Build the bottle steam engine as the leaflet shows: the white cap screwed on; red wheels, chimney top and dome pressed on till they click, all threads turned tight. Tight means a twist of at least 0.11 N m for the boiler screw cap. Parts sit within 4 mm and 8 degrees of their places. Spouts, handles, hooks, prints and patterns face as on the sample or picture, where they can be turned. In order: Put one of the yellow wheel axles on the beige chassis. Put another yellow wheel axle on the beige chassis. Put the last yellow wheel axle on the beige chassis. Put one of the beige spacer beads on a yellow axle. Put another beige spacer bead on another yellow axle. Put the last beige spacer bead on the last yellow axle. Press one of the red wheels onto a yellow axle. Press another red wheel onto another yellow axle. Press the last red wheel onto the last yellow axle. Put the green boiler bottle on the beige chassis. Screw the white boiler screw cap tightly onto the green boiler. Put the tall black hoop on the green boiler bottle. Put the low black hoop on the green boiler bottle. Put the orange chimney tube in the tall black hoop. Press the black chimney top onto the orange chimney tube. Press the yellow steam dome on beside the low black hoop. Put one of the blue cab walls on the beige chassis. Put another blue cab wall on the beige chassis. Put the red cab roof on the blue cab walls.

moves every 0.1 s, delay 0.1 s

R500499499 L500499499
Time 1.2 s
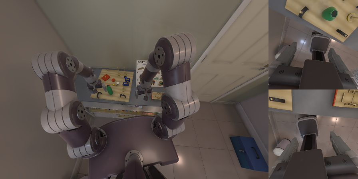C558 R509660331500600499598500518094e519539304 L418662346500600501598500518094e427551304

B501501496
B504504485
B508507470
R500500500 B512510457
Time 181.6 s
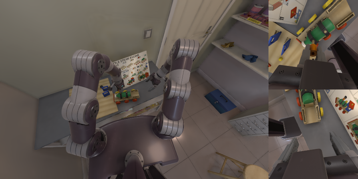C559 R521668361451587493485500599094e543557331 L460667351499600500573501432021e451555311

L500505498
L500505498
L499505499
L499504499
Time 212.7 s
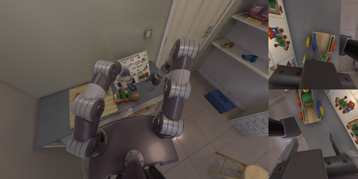C558 R521668361451587493485500599094e543557331 L490679366523597505516501401004e460573318

L504502499499500511500
L503502499499500510500
L503502500499500510500
L503502500499500510500
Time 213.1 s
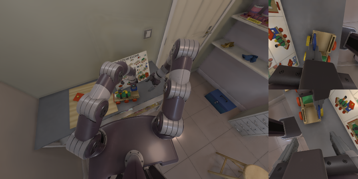C559 R521668361451587493485500599094e543557331 L492680366506600502516501401004e468576318

L502501500499500506500
L501500500500500502500
L499500499
hold
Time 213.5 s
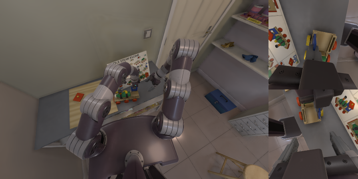C559 R521668361451587493485500599094e543557331 L493680366500600501516501401004e470578318

hold
hold
hold
L499502499
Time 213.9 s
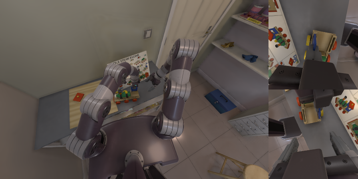C559 R521668361451587493485500599094e543557331 L493680366500600502516502401004e470578318

L499504499
L499505499
L499505499
L499505499
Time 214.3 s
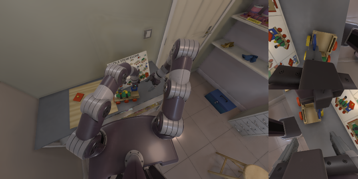C558 R521668361451587493485500599094e543557331 L493681366500600502516502401004e470579318

L499505498
L499506498
L499506498
hold
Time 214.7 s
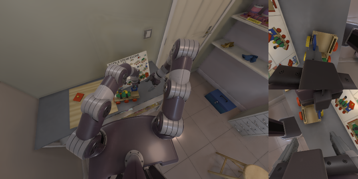C558 R521668361451587493485500599094e543557331 L493683366500600502516502401004e470580319

hold
hold
L499502499
L499500499500500500514
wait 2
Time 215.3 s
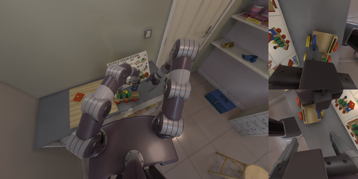C559 R521668361451587492485500599094e543557331 L493683366500600502517502401019e470580319

hold
L500495498
L500481499
L498468500
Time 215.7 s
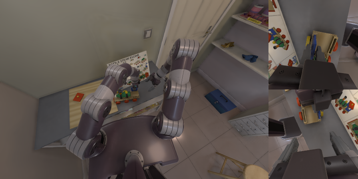C559 R521668361451587493485500599094e543557331 L493682366500600502516502401018e470577318

L490474500
L480488501500499500500
L466496502500498500500
L453499503500498500509
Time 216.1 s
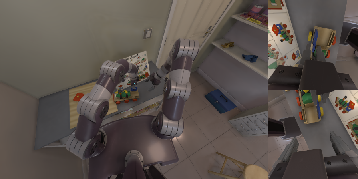C559 R521668361450587493485500599094e543557331 L487673367500600502517502402018e464571317

L448499504500497500500
L448498504499497500500
L448499503499497500500
L448500503500497501500
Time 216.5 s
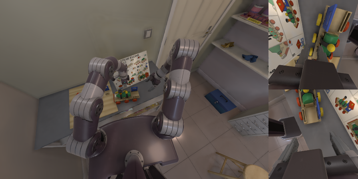C559 R521668361450587493485500599094e543557331 L467673369500600501521501402027e455569318

L448500504500497501500
L448499504500497500500
L448499504499496500500
L448500504499496501500
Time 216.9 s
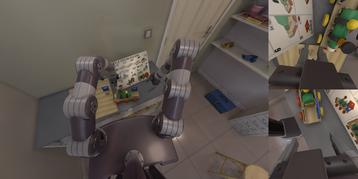C559 R521668361450587493485500599094e543557331 L445673371500600501525501403027e442569320

L449503504500497501500
L452506504500498500500
L465512502500498500500
L480516501
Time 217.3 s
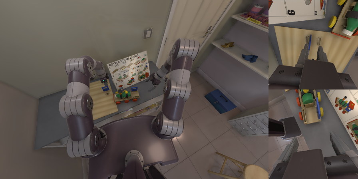C559 R521668361451587493485500599094e544557331 L423674374501600500530500405027e429572322

L492511500
hold
hold
hold
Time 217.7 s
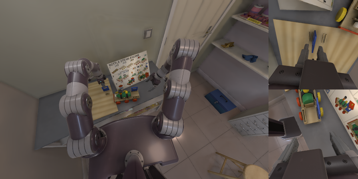C559 R521668361451587493485500599094e544557331 L417679374500600500531500405027e426576323

hold
hold
L501507499
L501515498
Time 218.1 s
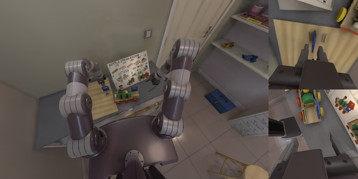C559 R521668361451587493485500599094e544557331 L418680374500600500531500405027e426577323

L501517498
L500516498
L500516498
L500513499
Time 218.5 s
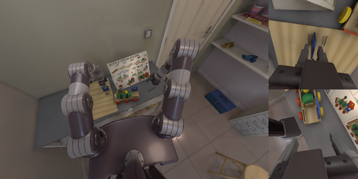C559 R521668361451587493485500599094e544557331 L418688374500600500531500405027e426582325

L500508499
hold
hold
L500499499500499500473
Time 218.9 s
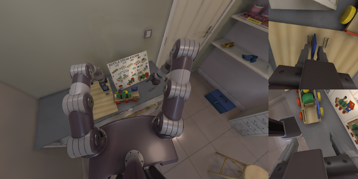C559 R521668361451587493485500599094e544557331 L418690374500600500531500405027e426584326

hold
hold
hold
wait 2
L500486499
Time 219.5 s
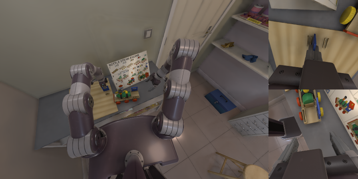C559 R521668361451587493485500599094e544557331 L418690374500600500532500405004e426584326

L500472499501501500500
L501460498500501498500
L503452498500501497500
L505448498500502497500
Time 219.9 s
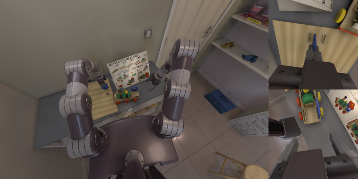C559 R521668361451587492485500599094e544557331 L418677374502600501531500405004e426576323

L507448497500502497500
L512449496500502497500
L517451493500501496500
L526458490500501496500
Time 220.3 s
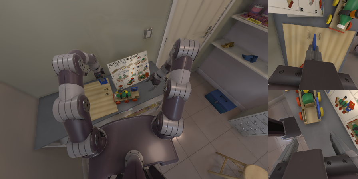C559 R521668361451587492485500599094e544557331 L423655372506600502528500404004e428562315

L535466487500502496500
L544480484500502496500
L548492482500502495500
L550498482501502495500
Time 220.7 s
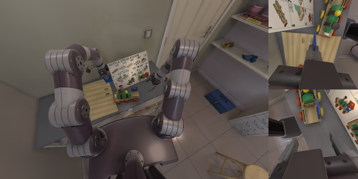C559 R521668361451587492485500599094e543557331 L439643367511599503526500403004e435551307

L550499481501502495500
Re500501501 L550499481501502496500e520490492
L550499481501502496500
L550500481501502495500
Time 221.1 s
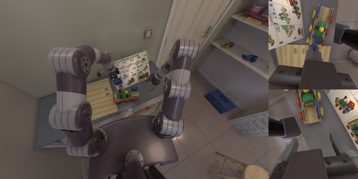C559 R521668361451587492485500599094e543557331 L461643359517598504523500403004e443547302

L550501481501502495500
L547510482500502496500
L543520484501502496500
L533532487501502495500
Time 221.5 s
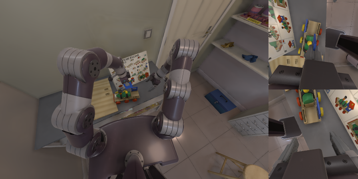C558 R521668361451587493485500599094e543557331 L482647352522597504520500402004e452545299

L523542490501502496500
L514548493501502496500
L508547495501501496500
L503539497
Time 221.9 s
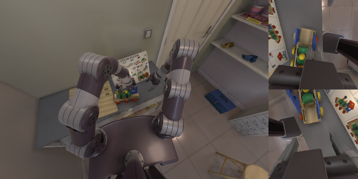C559 R521668361451587493485500599094e543557331 L491665348528596504517499402004e458554305

L500529497502501499500
L500516498
hold
L499500498
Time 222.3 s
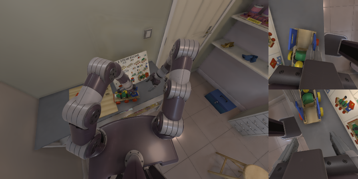C559 R521668361451587493485500599094e543557331 L492676348530595506516501401004e461563310

hold
hold
L500502499500499499500
L500504499501499499500
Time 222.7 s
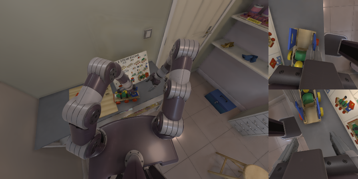C559 R521668361451587493485500599094e543557331 L492676348530595506517501401004e461563310

L500504499
L499503499
L499504499
L499505499
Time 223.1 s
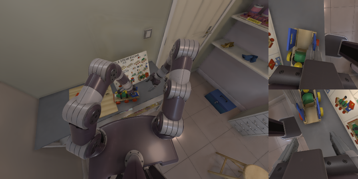C559 R521668361451587493485500599094e543557331 L492678348530595507517502402004e461564310

L500504499499500504500
L502503499498500509500
L505502499498500510500
L505502499498500510500
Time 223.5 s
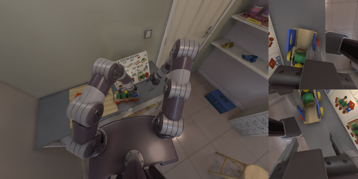C559 R521668361451587493485500599094e543557331 L493679348521598505517501402004e465565311

L504502500498500510500
L504502500498500510500
L504502499499500510500
L504502500499500509500
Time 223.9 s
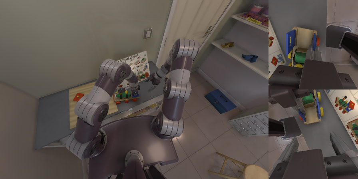C559 R521668361451587493485500599094e543557331 L495680349507600502517501402004e470567311

L502502500499500506500
hold
hold
hold
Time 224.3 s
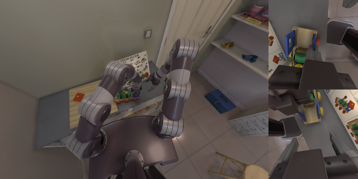C559 R521668361451587493485500599094e543557331 L496680349500600501517501402004e474569311

hold
L499503499
L499504499
L499505499
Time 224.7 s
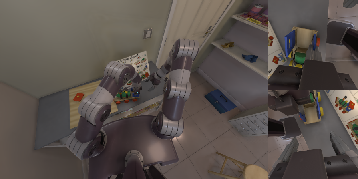C558 R521668361451587493485500599094e543557331 L496681349500600501517501402004e474569312

L498506498
L498506498
L498507498
L499507499
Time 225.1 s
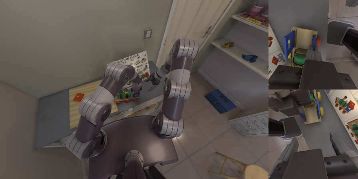C558 R521668361451587493485500599094e543557331 L496682349500600501517501402004e474570312

L499506499
hold
hold
L499503498
L500501499500500500514
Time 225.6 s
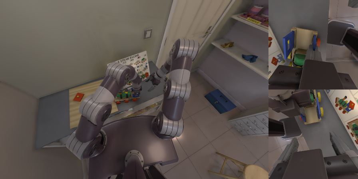C558 R521668361451587493485500599094e543557332 L496683349500600501517501402004e474571313

hold
hold
L499498498
L499495498
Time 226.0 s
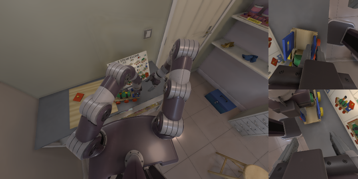C559 R521668361450587492485500599094e543557331 L496683349500600501517501402018e474571312

L499482499
L499468499
L496466499500499500500
L492472500
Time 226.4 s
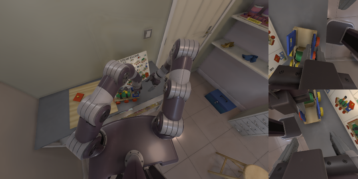C559 R521668361450587492485500599094e543557331 L496674348500600501517501402018e472563308

L477475500500498500500
L461477500500496500518
L451486500500495500500
L448494500499496500500
